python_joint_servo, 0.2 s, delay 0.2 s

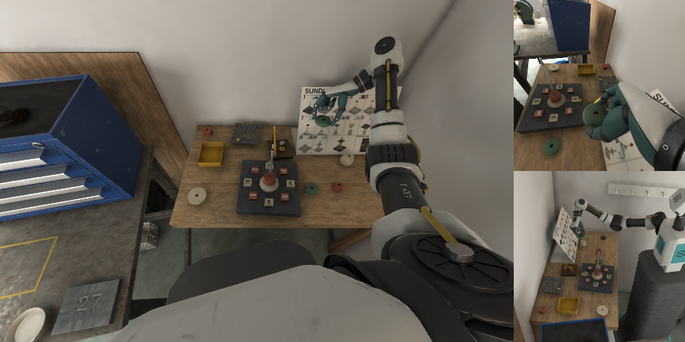R joints 51 38 65 79 -113 -31, 507 -380 260, -31 35 -89, 69 72 4, 35, tips 16 11 125, 15 77 125, 7 45 63, -10 42 56, -22 42 51. Torso joints 437. Base. Camera 64 -23 679, 55 -14 -82, -25 -97 0
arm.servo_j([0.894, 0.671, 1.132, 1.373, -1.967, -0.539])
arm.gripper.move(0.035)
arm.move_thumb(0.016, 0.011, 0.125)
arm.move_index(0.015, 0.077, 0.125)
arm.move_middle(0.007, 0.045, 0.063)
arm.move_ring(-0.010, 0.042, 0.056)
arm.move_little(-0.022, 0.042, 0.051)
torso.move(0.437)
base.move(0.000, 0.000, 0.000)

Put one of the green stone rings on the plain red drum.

arm.servo_j([0.631, 0.729, 1.708, 1.538, -1.807, -0.009])
arm.gripper.move(0.020)
arm.move_thumb(0.017, 0.024, 0.123)
arm.move_index(0.016, 0.065, 0.123)
arm.move_ring(-0.010, 0.042, 0.057)
arm.move_little(-0.021, 0.041, 0.052)
